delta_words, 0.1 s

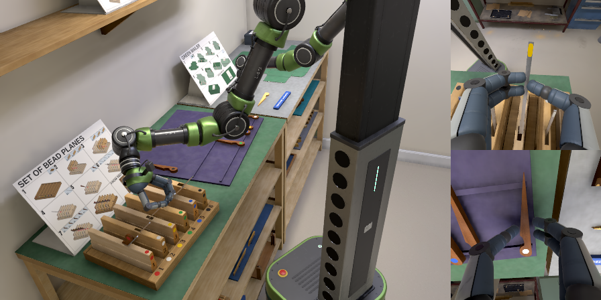R 21 933 1721, 2 100 3, 34 -3 94, 22, tips 0 -20 145, 12 19 147, -12 19 146. L -226 772 888, 71 64 -28, -41 5 -91, 1, tips 0 10 128, 12 -8 130, -12 -8 130. Base. Camera 972, -4 55 83, 100 8 0

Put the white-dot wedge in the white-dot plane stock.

R down 10 ccw 1 open 1t500499501i500500500m500500500 L right 2 down 1 away 1 close 1t500493497i500506497m500506497 B500500500
